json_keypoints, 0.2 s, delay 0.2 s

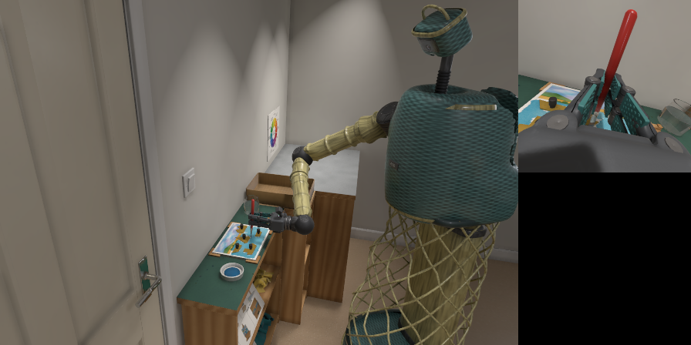R 704 -241 118, 87 -50 -3, -50 -87 0, 12. Camera 1033 1161 944, -23 -89 -38, -97 24 1
{"arm": {"points": [599.6, -181.4, 122.0, 711.6, -227.3, 117.8, 695.5, -255.2, 117.7]}}

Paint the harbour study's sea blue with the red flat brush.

{"arm": {"points": [598.5, -194.7, 122.9, 707.4, -246.0, 118.4, 697.4, -263.3, 119.0]}}
